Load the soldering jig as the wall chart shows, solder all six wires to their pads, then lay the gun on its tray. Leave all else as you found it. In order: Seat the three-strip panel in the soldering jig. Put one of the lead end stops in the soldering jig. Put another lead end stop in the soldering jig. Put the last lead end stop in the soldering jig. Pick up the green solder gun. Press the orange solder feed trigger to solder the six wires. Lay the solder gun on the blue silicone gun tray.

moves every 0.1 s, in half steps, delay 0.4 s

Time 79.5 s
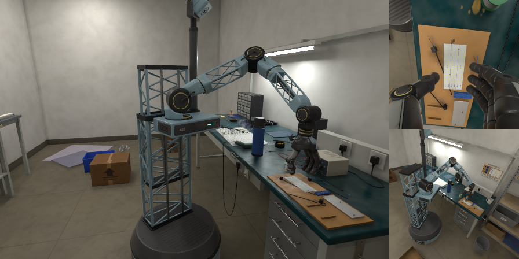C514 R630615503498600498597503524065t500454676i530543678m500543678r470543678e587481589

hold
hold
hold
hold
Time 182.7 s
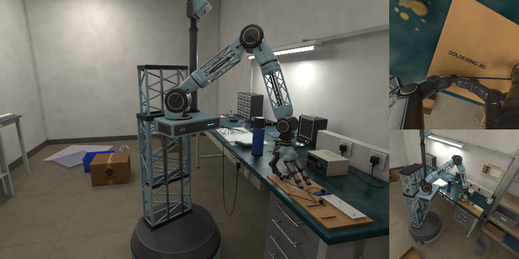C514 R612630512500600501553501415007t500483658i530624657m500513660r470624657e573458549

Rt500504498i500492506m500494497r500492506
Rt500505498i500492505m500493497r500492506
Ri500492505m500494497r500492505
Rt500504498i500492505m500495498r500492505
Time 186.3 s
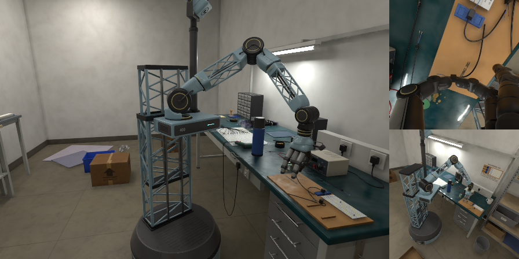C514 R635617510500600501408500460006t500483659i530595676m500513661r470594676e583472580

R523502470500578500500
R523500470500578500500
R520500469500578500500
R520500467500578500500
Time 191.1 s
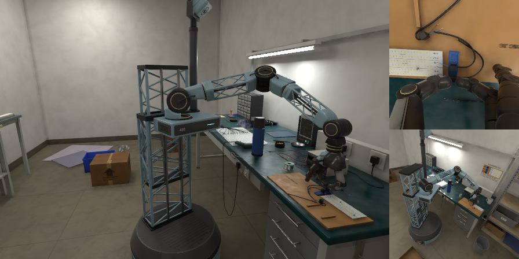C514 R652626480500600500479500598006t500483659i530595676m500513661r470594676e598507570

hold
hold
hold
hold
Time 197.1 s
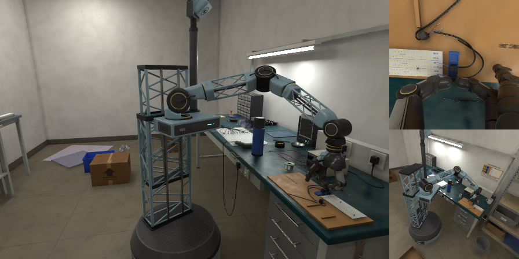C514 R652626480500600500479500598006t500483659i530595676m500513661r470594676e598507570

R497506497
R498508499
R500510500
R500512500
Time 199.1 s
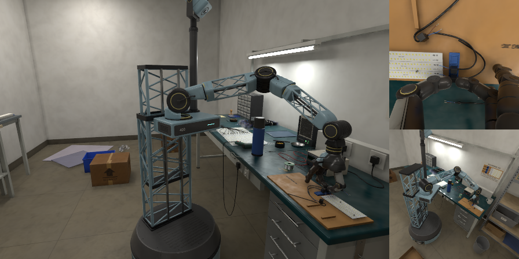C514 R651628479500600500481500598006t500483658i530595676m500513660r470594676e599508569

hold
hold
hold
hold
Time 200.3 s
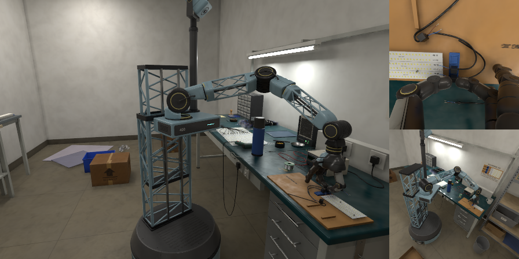C514 R651628479500600500481500598006t500483658i530595676m500513660r470594676e599508569

Rt500499500m500501500
hold
Rt500499500
Rt500498500m500502500
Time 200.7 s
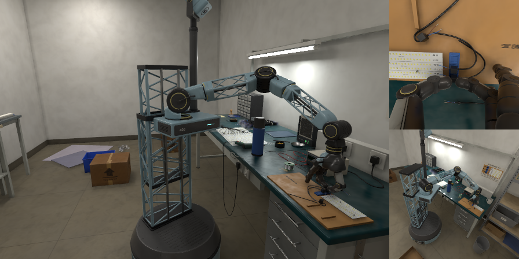C514 R651628479500600500481500598006t500483659i530595676m500513660r470594676e599508569

Rt500496500i500502499m500504500r500502499
Rt500493500i500511494m500507500r500511495
Ri500517491m500508500r500516491
Ri500519488r500520488
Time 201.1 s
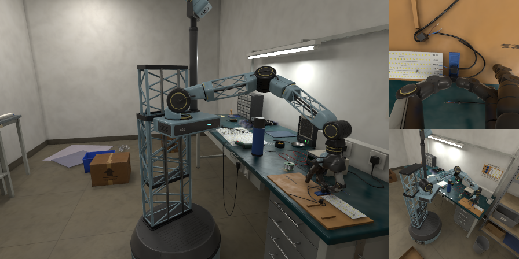C514 R651628479500600500481500598008t500482658i530595676m500514660r470594676e599508569

Ri500515490r500518488
Ri500510492r500514490
Ri500509493r500508494
Rr500504496
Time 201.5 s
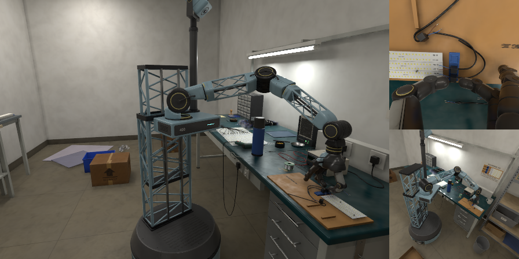C514 R651628479500600500481500598022t500476658i530611668m500522660r470609668e599508569

R498496501r500502498
R498482501i500502498
R500464500500498500500
R498438501500486500500
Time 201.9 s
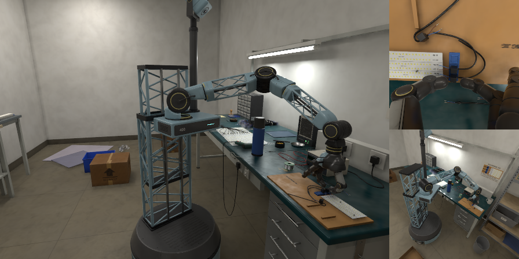C514 R651628479500600500481500598024t500475658i530623659m500523660r470623658e599508569

R494418500500470500500
R487404498500450500500
R480400497500434500500
R471406500500426500500
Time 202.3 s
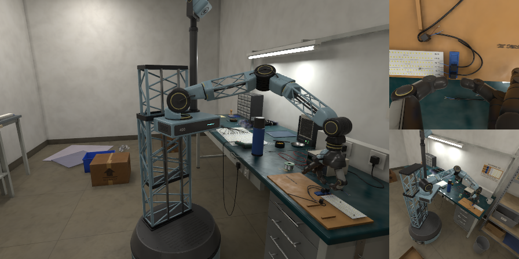C514 R651621479500600500477500597024t500475658i530625657m500523660r470624657e597503570

R457418502500424500500
R442438502501424502500
R429456500499426502500
R421474500498430501500e461434501
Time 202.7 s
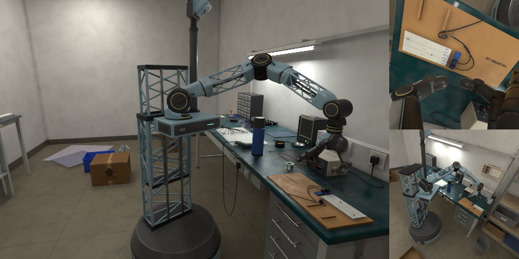C514 R647600479501600500437500577024t500475658i530625657m500523660r470624657e591486571

R415488502500436500500
R421498500501446502500
R429500500501458502500
R444500502501470502500
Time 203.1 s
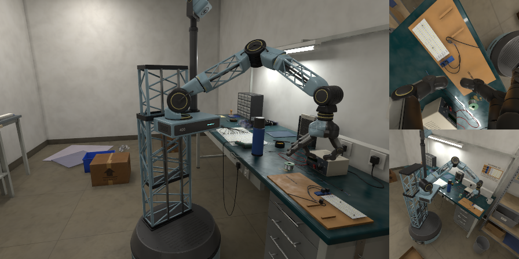C514 R633590480501600500405501532024t500475658i530625657m500523660r470624657e583470571

R459498502501482502500
R477500500499490502500
R492500500
hold
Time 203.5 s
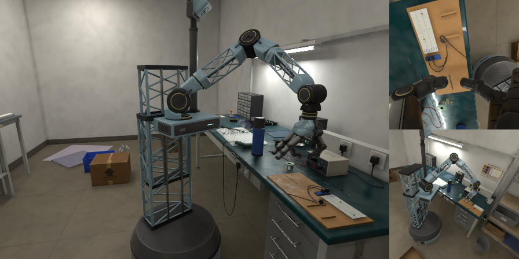C514 R618590480501600500400501499024t500475658i530625657m500523660r470624657e575459569

hold
hold
hold
hold
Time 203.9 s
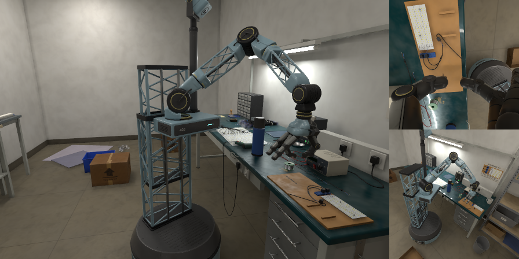C514 R615590480500600500400500495024t500475658i530625657m500523660r470624657e574458569

hold
hold
hold
R500500500
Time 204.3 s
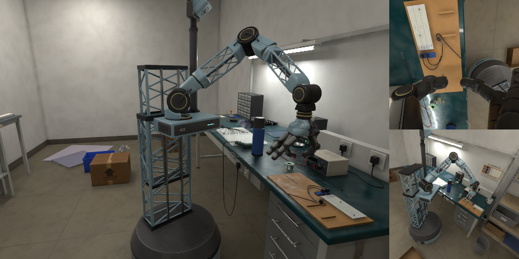C514 R615590480500600500400500495024t500475658i530625657m500523660r470624657e574458569

R502502499501500498500
R508504500501502496500
R516506497498502494500
R522508498498502492500
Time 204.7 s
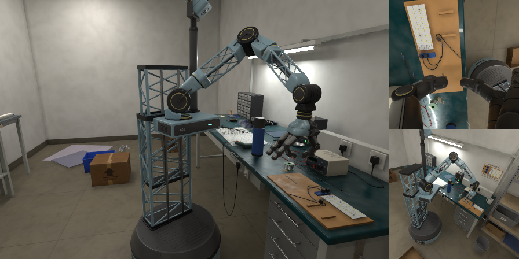C514 R615590480500600500400500495024t500475658i530625657m500523660r470624657e574458569

R529510498497502488500
R534512496497502484500
R540512494497504482500
R544512493497506482500e494492481
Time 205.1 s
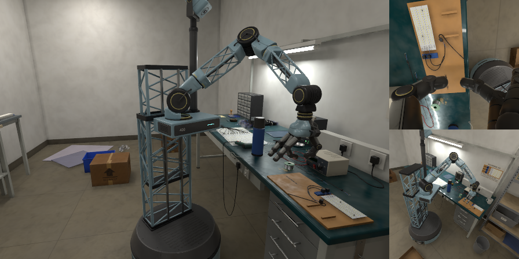C514 R618591480504600499400504496024t500475658i530625657m500523660r470624657e574458568

R548512494494508481500e492492479
R552510493494510479500e492492479
R554510492493510477500e494492479
R555506488493512475500e491490478
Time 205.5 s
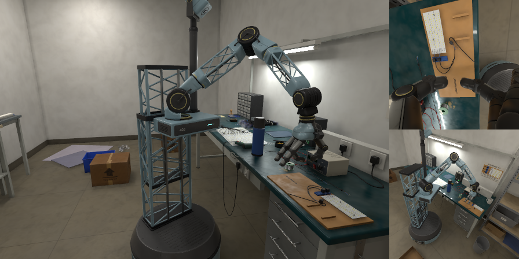C514 R627594479515599497401515499024t500475658i530625657m500523660r470624657e574458565

R552504487493516475500e490490474
R552502485491520476500e488490474
R549498482491522478500e488490472
R542496481491524478500e487490470
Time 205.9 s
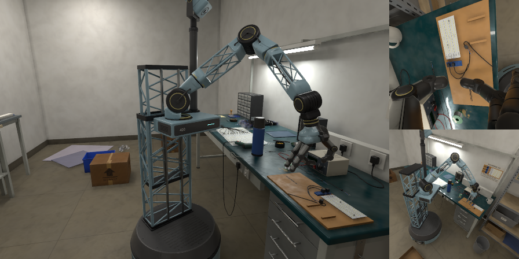C514 R639596477530595491405530505024t500475658i530625657m500523660r470624657e573457561

R536494479492526479500e487488470
R527494479491528482500e487488469
R521494479492530486500e485488469
R510496478494534487500e484490467
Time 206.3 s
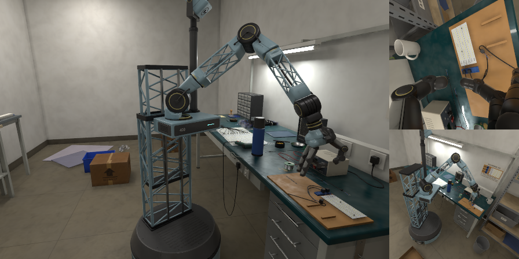C514 R649596473542588479413546517024t500475658i530625657m500523660r470624657e571456556

R501496481495536491500e484490467
R491498482497536497500e485492469
R485498484496534499500e485494471
R472504483499536504500e484494461
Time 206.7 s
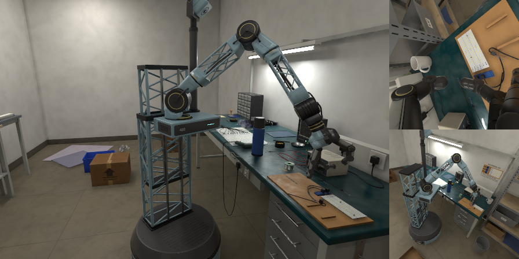C514 R654595468546582465424556532024t500475658i530625657m500523660r470624657e568453549

R470504482500532508500e485496456
R468508484503526512500e486500454
R468510484506522515500e485504450
R470510482509518516500e485506448
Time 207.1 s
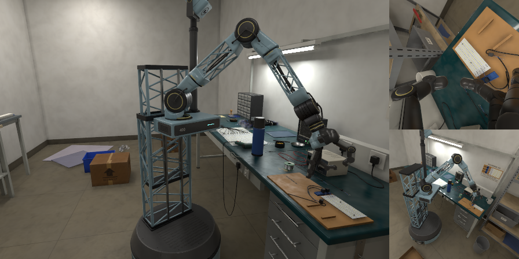C514 R650595464536581453435558549024t500475658i530625657m500523660r470624657e565452542

R472508481511512516500e484508446
R475508485511508516500e485510448
R477506486513506515500e483510449
R480506487517504514500e483510451
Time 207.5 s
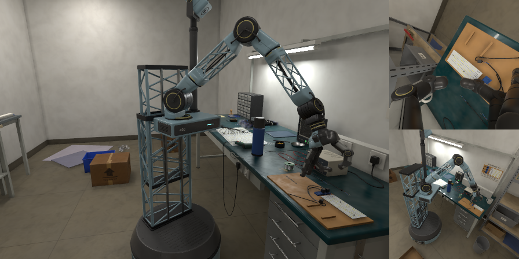C514 R643597460519585451439549562024t500475658i530625657m500523660r470624657e562452532

R482504489518502511500e483510451
R485502492517500509500e482510453
R486502496519498509500e481510456
R487500498519498509500e481510458
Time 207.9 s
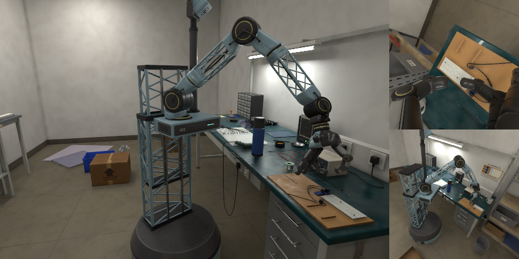C514 R637599457506592461437534570024t500475658i530625657m500523660r470624657e559454522

R489496499519498507500e480508460
R492494502520498505500e481508462
R494494502520496503500e482508466
R495494504517496501500
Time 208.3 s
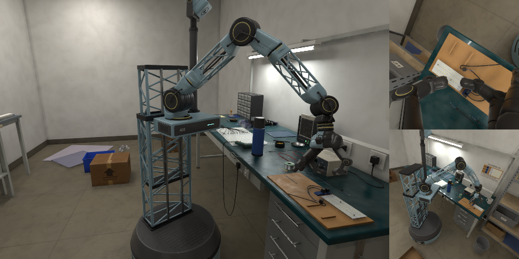C514 R635599457501596471435522572024t500475658i530625657m500523660r470624657e555456513

R495492504517496501500
R497490505516496499500
R497492503515496500500e487506479
R499490502513496500500e492504486
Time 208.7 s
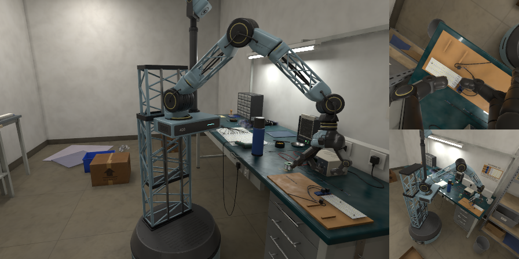C514 R633598458499599484433511573024t500475658i530625657m500523660r470624657e551458506

R501490504510498499500
R501494502508498500500
R498496501506498498500
R501496502504498499500
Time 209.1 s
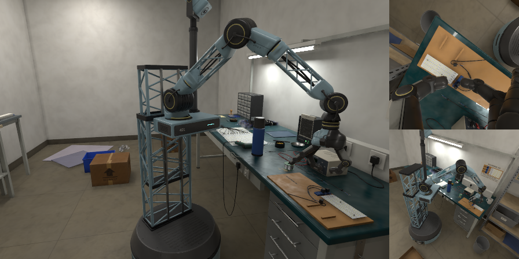C514 R633596459499600496430503572024t500475658i530625657m500523660r470624657e548459501

hold
R500500500502500499500
hold
hold
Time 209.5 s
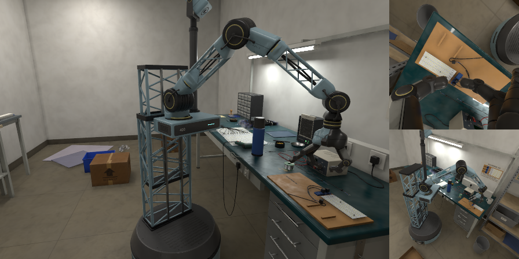C514 R633595460500600499429500571024t500475658i530625657m500523660r470624657e547459499

hold
hold
hold
hold
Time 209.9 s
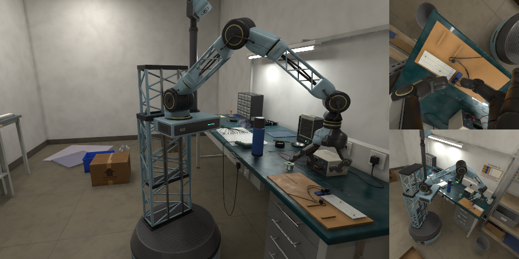C514 R633595460500600500429500571024t500475658i530625657m500523660r470624657e546459498

hold
hold
hold
R500512500
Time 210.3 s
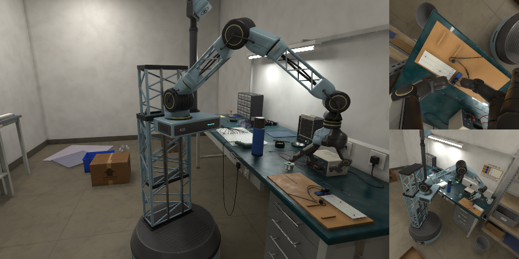C514 R633595460500600500429500571024t500475658i530625657m500523660r470624657e546459498

R500530500
R500552500
R500566500
R498572501
